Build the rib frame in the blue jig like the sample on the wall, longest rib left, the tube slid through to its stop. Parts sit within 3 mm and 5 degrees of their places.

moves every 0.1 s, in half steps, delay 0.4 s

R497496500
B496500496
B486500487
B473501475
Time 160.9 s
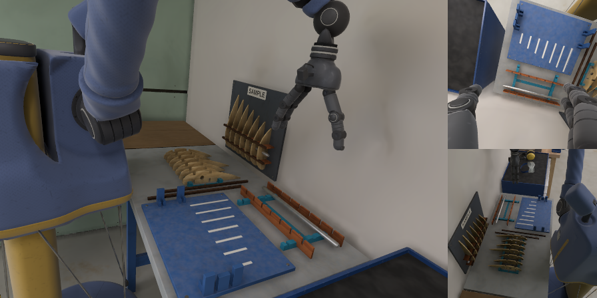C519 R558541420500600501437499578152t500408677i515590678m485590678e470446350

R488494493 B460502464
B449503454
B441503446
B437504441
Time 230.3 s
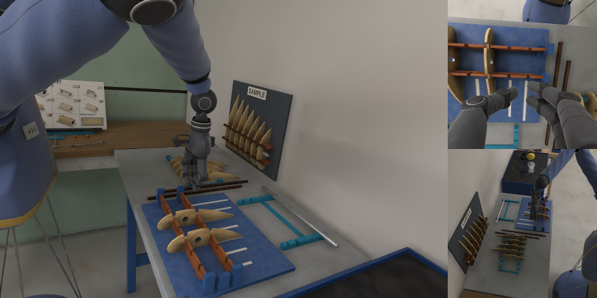C519 R486599452497600503455496589015t500481676i515519678m485518678e470479344

R478498611e519502599
R478498611e515502601
R478498611e511504600
R478498611e506506599
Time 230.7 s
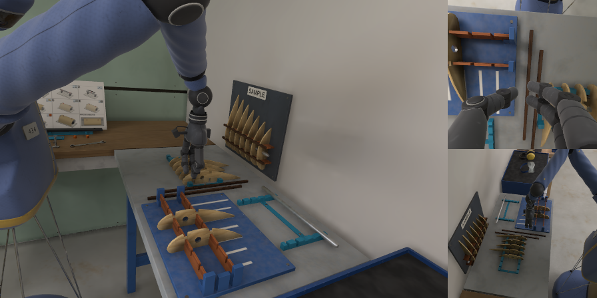C519 R482600475497600503455496589015t500480676i515519678m485518678e476476366

R478498611e504508600
R476498609e500508602
R476498609e495510601
R476498609501498498500e492512598
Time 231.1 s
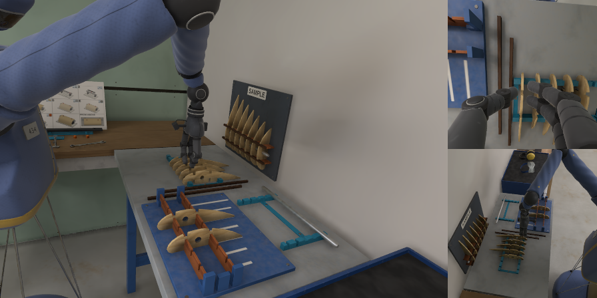C519 R478600498497600503455496589015t500480676i515519678m485518678e478475389

R480498602e488514593
R481500593e488512583
R484506575e492516568
R488514556e496520552
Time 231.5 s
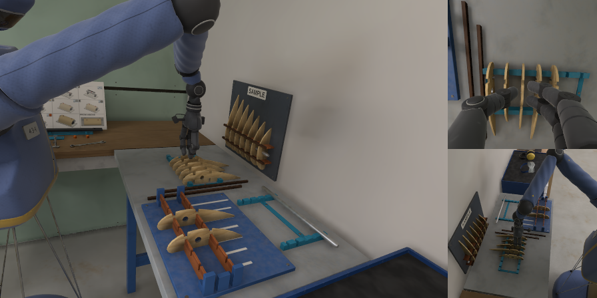C519 R473600521497600503455496589015t500480676i515519678m485518678e478476411

R491522533e502522531
R494522515e507520515
R496512505e506512505
hold
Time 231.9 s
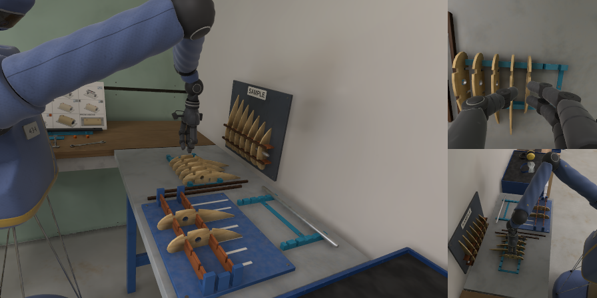C519 R470601539498600503454497589015t500481676i515519678m485518678e475478430

hold
hold
hold
R497506500
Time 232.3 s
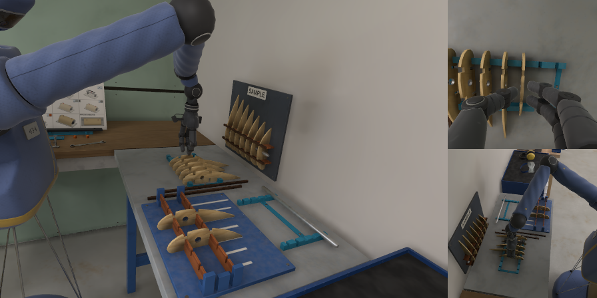C519 R470605542498600503454496589015t500480676i515519678m485518678e475481434

R496512502
R496516502
R499516502
R497518500
R497520500
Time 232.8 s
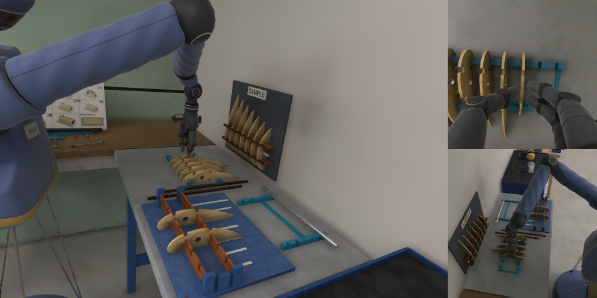C519 R470605542498600503454496589015t500480676i515519678m485518678e475481434

R496518502
R497512500
R497504500
hold
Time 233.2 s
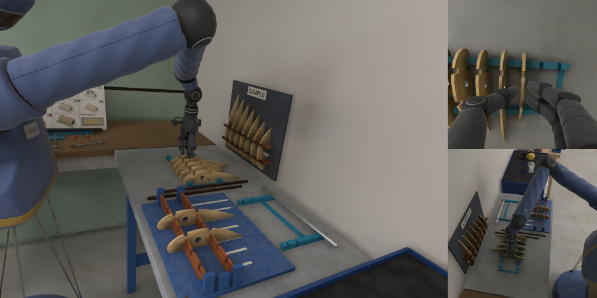C519 R470609542498600503454496589015t500480676i515519678m485518678e476484435

hold
Rt500504500i500495500m500495500
hold
Rt500504500i500495500m500495500
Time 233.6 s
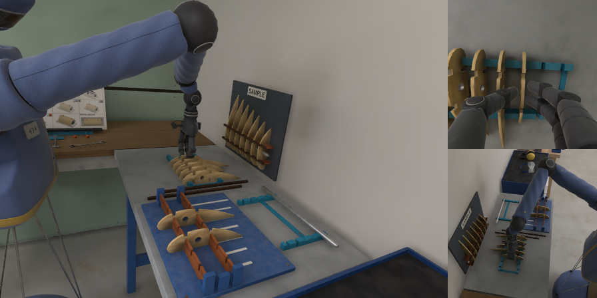C519 R469612542498600503454496589015t500480676i515519678m485518678e477486435

Rt500504500i500495500m500495500
Rt500504500i500495500m500495500
Rt500504500i500495500m500495500
Rt500501500i500499500m500499500
Rt500509496i500493497m500493497
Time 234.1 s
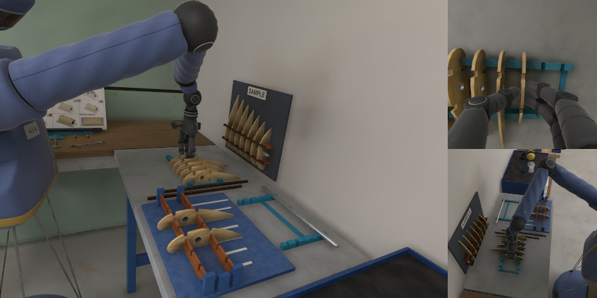C519 R469612542498600503454496589008t500484676i515514678m485514678e477486435

R499500502t500517492i500487494m500487494
Rt500522488i500483491m500482491
R497488500m500483492
R497470500t500522489i500482492m500482492
R497446500e488472489
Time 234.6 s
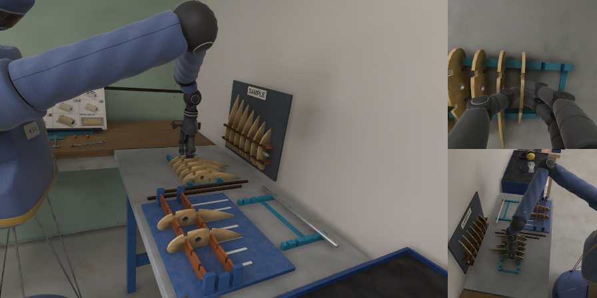C519 R469612542498600503454496589002t500487677i515511678m485511678e477486435

R497428498e482460484
R499424484500500500500e484458471
R506434462e493464452
R515454436e504474434
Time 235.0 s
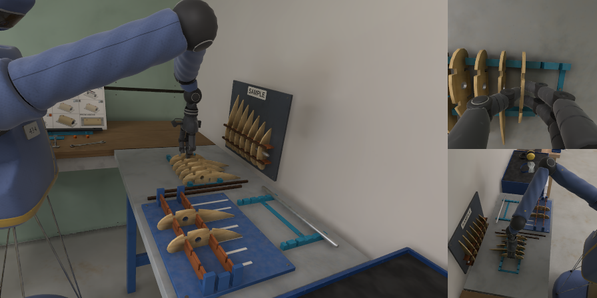C519 R470608542498600504454496589000t500488676i515510678m485510678e477484435

R518478419e511486421
R520494405e516494410
R523498395e515498402
R524496391e511496394
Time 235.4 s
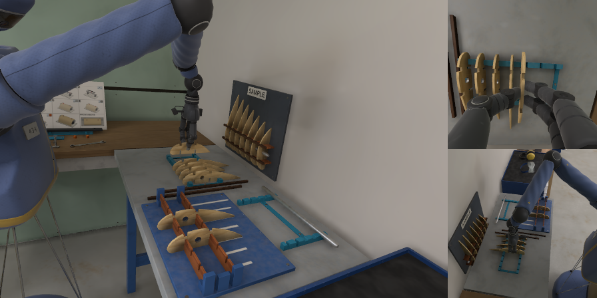C519 R470594536498600504454496589000t500488676i515510678m485510678e474476428

R522498389e507500393
R522498389e504502394
R523498388e501504394
R524496391e497504393
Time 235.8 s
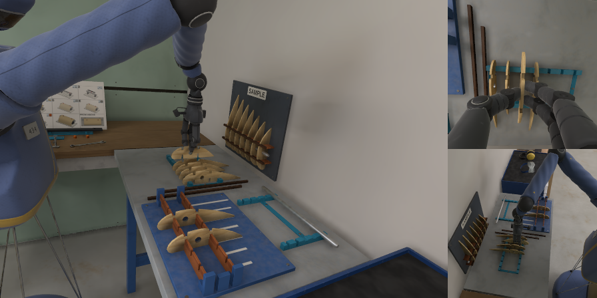C519 R476593516498600504454495589000t500488676i515510678m485510678e476473409

R525496389e491504391
R523498388e487508393
R524496391e483510395
R524498391e480512396
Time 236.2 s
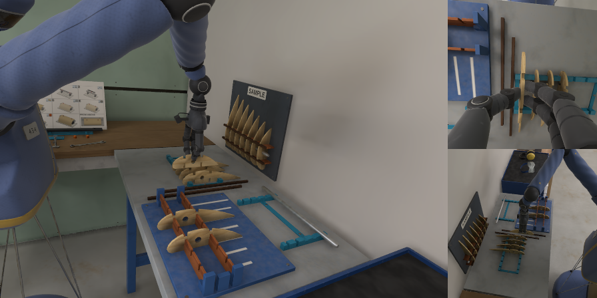C519 R480593495498600504454495589000t500488676i515510678m485510678e477473386

R525498389e476514395
R523498388e472516397
R522496389e469518397
R522496389e466520401
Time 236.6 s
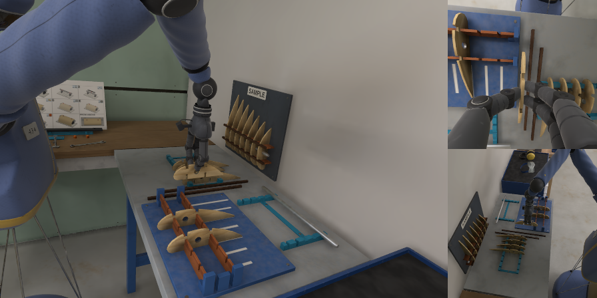C519 R486593469498600504454495589000t500488676i515510678m485510678e474474363

R525496389e462522403
R524498391e462526407
R524496391e459528410
R525496389e457530414
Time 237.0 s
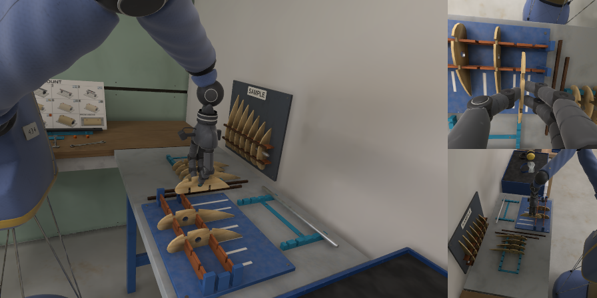C519 R492593445498600504454495589000t500488676i515510678m485510678e467477341

R524496391e456532415
R523498388e455534420
R525496389e455534427
R523496395e457536434
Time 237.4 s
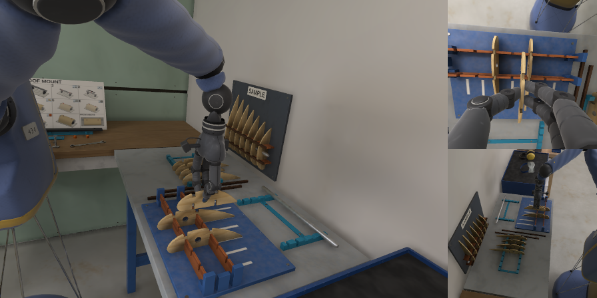C519 R497592421498600505454495589000t500488676i515510678m485510678e459482321

R522496402e461534442
R519502417e468532452
R513516435e479530465
R508524459e489526477
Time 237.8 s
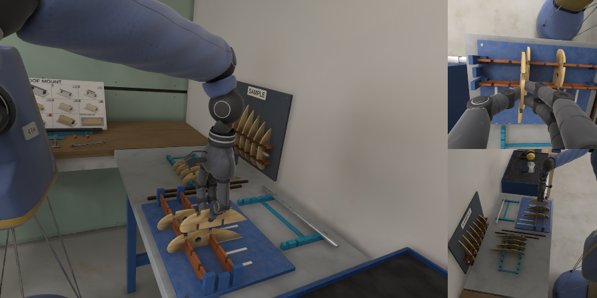C519 R503593397498600505454495589000t500488676i515510678m485510678e449489304

R503526482e498518489
R500518497500500500500
R499506502
hold
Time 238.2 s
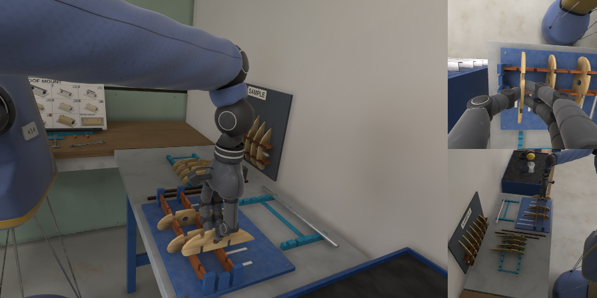C519 R506595381497600504454495589000t500488676i515510678m485510678e442496293

hold
hold
hold
hold
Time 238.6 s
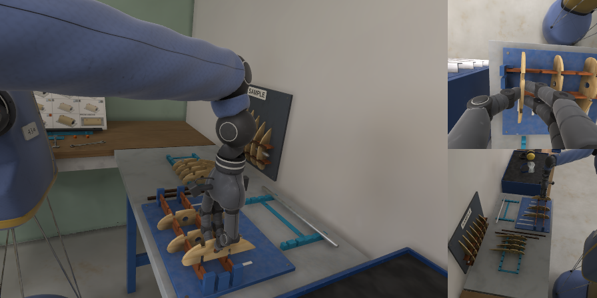C519 R507599380497600504454495589000t500488676i515510678m485510678e441498292

hold
R494504501
R494510501
R496514499503502500500
R497516500
R497518500500500500500
R499518502
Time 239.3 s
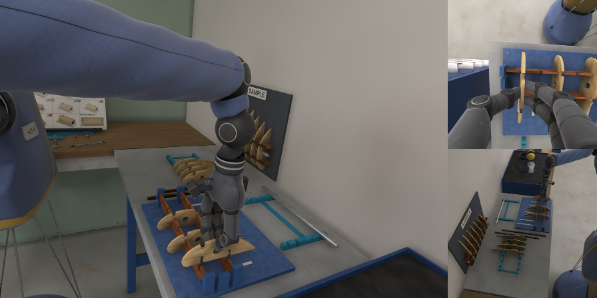C519 R507599380497600504454495589000t500488676i515510678m485510678e441499292

R499516502
R496514502
R496516502
R499518502e501508496
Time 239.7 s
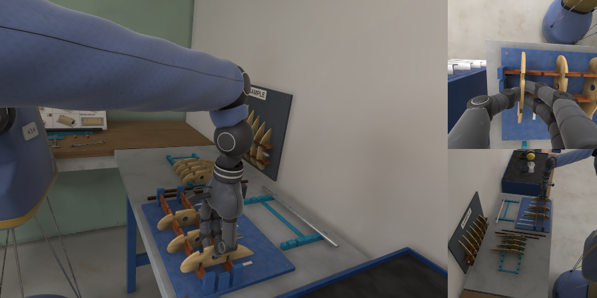C519 R507604379497600505455494589000t500488676i515510678m485510678e442501291

R499516502
R499508502
R497502500t500520490m500482491
R497498500
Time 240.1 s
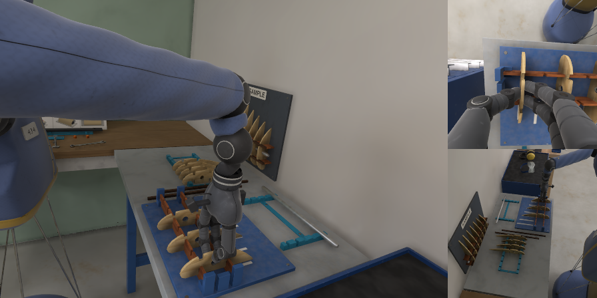C519 R506608379497600505455494589000t500488676i515510678m485510678e443503291

hold
hold
Rt500511495i500491496m500491496
Rt500501500i500499500m500499500
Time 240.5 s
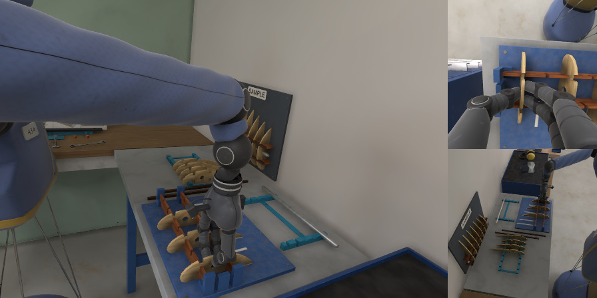C519 R507610379497600505455494589000t500488676i515510678m485510678e443503291

Rt500498500i500501500m500501500
Rt500497500i500503500m500503500
Rt500497500i500504500m500504500
Rt500495500i500507500m500506500
Ri500505500
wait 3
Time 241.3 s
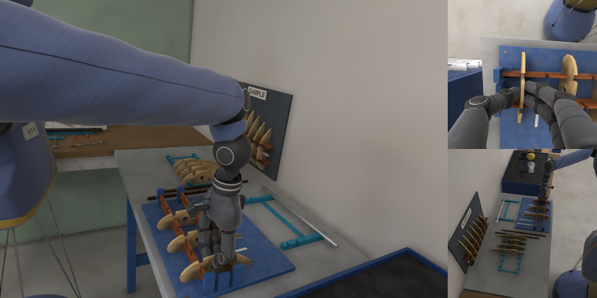C519 R507610379497600505455494589006t500484676i515513678m485513678e443503291

R499486502
R496466502
R496450509
R493446520e498476509
R490458537e509472522
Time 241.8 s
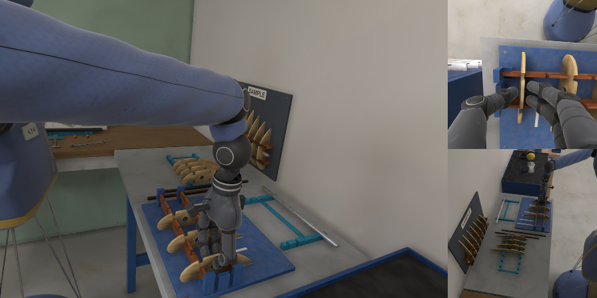C519 R507610379497600505455494589015t500480676i515518678m485518678e443503291

R487478558e522474531
R483492577e534476542
R480496595e543472556
R474498605e545472563
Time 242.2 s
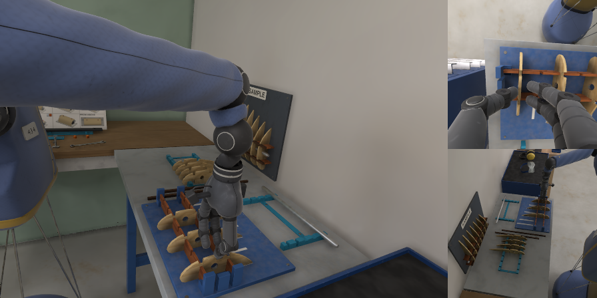C519 R506602381497600505455494589015t500480676i515518678m485518678e442500292

R474496610e546472569
R474496610e547474572
R475496611e547478574
R475498611e546480579
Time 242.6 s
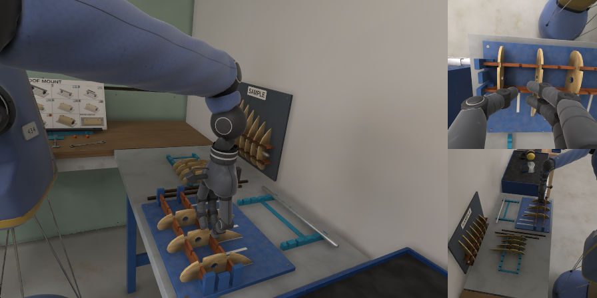C519 R503599396497600504455495589015t500480676i515518678m485518678e449493301

R474498613e544482582
R474496613e541484585
R474496610e540488587
R475496611501500498500e538490590
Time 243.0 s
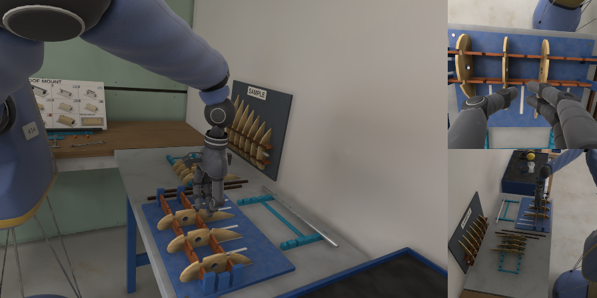C519 R498599419497600504455495589015t500480676i515518678m485518678e459486318

R475496611e536492593
R475498611e533492594
R475496611e530494594
R474498610e528498597
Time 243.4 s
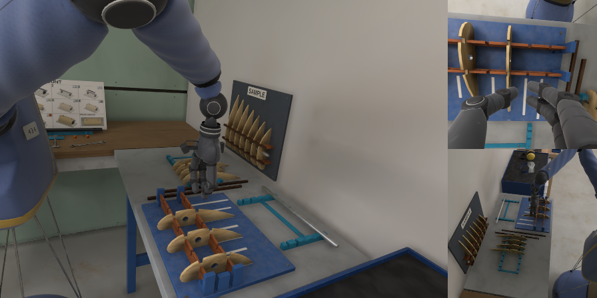C519 R493600442497600504455495589015t500480676i515518678m485518678e468480337

R476498609e522500598
R475498611e519500599
R475496611e515502601
R475496608e512506601
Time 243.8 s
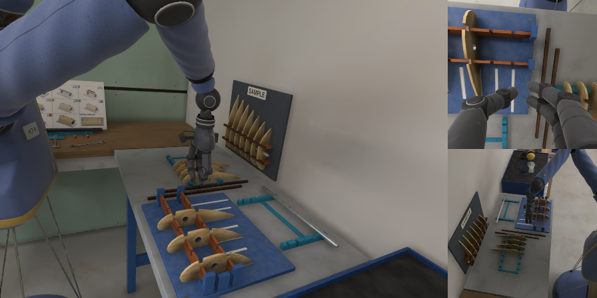C519 R489600462498600504455496589015t500480676i515518678m485518678e475477359

R474498610500500500500e508506600
R474498610e504506602
R475496611e500508602
R477498605e499510596
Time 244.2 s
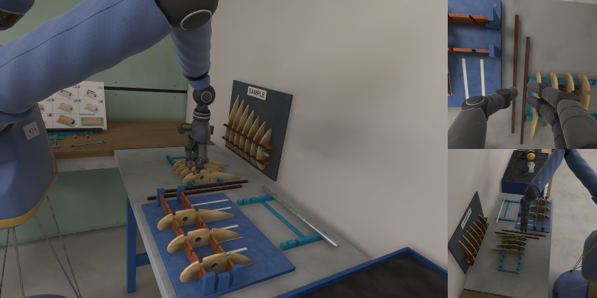C519 R484600488498600504455496589015t500480676i515518678m485518678e478476381

R478500598e495510591
R480502585
R483510567
R488518546
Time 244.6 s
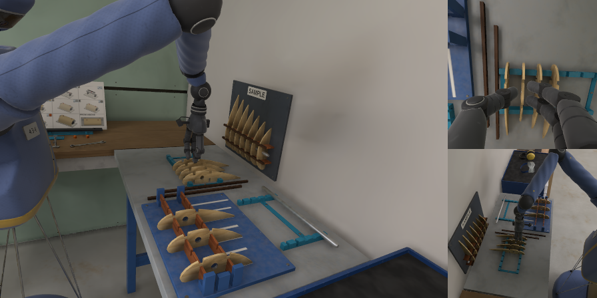C519 R479600511497600503455496589015t500480676i515518678m485518678e479476404

R493522522
R496518509
hold
R497500500
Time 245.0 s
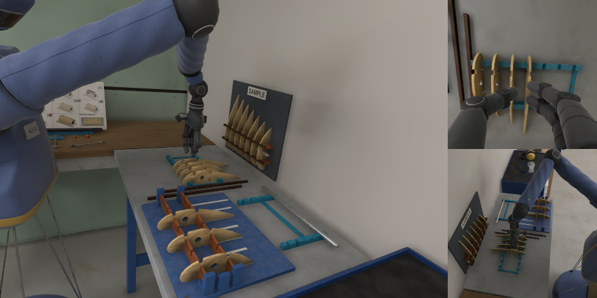C519 R475601529497600503455496589015t500480676i515518678m485518678e477478421

hold
hold
hold
hold
